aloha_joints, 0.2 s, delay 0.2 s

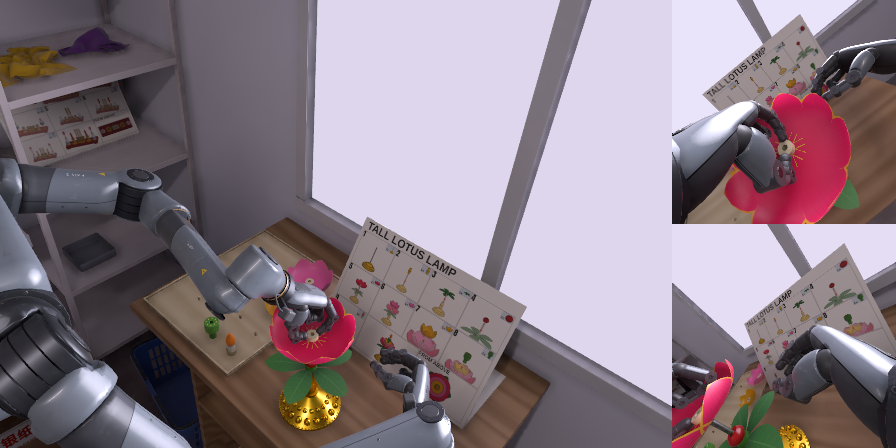R joints 20 36 11 65 108 -76 -2, 604 -316 186, -10 96 -24, 99 10 0, 12, tips 17 32 123, 25 61 124, 6 61 124, -13 40 67. L joints 71 11 -77 91 35 -84 96, 519 -199 215, -4 -11 -99, -100 2 4, 9, tips 18 -28 107, 25 -62 109, 6 -44 66, -13 -42 59. Torso joints 761. Base. Camera 66 -761 1034, 53 60 -60, 77 -64 5
[1.246, 0.186, -1.341, 1.588, 0.612, -1.471, 1.683, 0.09, 0.018, -0.028, 0.107, 0.025, -0.062, 0.109, 0.006, -0.044, 0.066, -0.013, -0.042, 0.059, 0.345, 0.634, 0.184, 1.138, 1.884, -1.325, -0.030, 0.13, 0.017, 0.032, 0.123, 0.025, 0.061, 0.124, 0.006, 0.061, 0.124, -0.013, 0.040, 0.067, 0.761, 0.000, 0.000, 0.000]

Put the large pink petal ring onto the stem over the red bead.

[1.237, 0.182, -1.351, 1.577, 0.602, -1.458, 1.685, 0.06, 0.019, -0.029, 0.106, 0.025, -0.058, 0.108, 0.006, -0.044, 0.066, -0.014, -0.041, 0.059, 0.345, 0.634, 0.184, 1.138, 1.884, -1.325, -0.030, 0.13, 0.017, 0.032, 0.123, 0.024, 0.061, 0.125, 0.006, 0.061, 0.125, -0.013, 0.040, 0.066, 0.761, 0.000, 0.000, 0.000]
